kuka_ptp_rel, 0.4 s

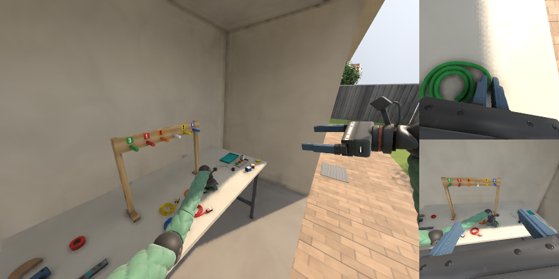R joints 39 39 9 137 -102 81 -5, 605 -273 1396, 68 70 -22, 73 -63 27, 110. L joints 49 -2 -10 51 24 -78 -42, 1065 59 815, 30 -36 -88, -78 -63 -1, 9. Torso joints 734. Camera 156 6 1535, 94 10 -33, 11 -99 0

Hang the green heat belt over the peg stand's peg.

R: PTP_REL {A1 0.02, A2 -0.02, A3 -0.07, A4 -0.05, A5 -0.05, A6 -0.01, A7 -0.02}
L: PTP_REL {A1 0.31, A2 0.02, A3 -0.12, A4 -0.07, A5 -0.11, A6 -0.62, A7 0.15}
L: GRIP(0.0)
